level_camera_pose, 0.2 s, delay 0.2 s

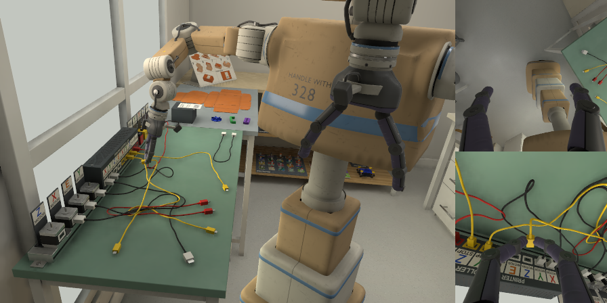R -243 499 1001, -24 97 -8, 29 -1 -96, 7, tips 0 -13 145, 0 10 146. L 196 221 454, 0 100 0, -77 0 64, 126, tips 0 75 146, 0 -74 147. Base. Camera 583, 2 42 91, 100 -5 0
R439625500476597492529499404007t500500500i500500500 L549555364500600500423500564126t500500500i500500500 B500500500

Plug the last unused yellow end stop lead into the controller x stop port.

R431632511457590503493500400000t500536476i500452458 L549555363
